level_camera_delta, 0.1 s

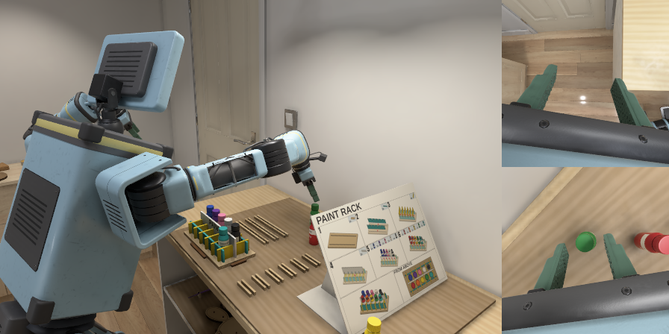R 232 503 1209, 40 92 1, 5 -1 -100, 46. L -489 312 1454, 38 82 43, 38 29 -88, 70. Base. Camera 651, 0 30 95, 100 1 0

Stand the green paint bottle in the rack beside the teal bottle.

R506501503500499500500 L500500500
